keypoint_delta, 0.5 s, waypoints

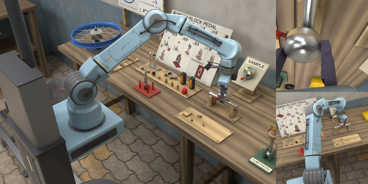R 332 855 1223, -1 100 1, 43 0 90, 57. Camera 1768, -4 57 82, 100 7 0

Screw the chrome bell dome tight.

R515500472467500573538500429
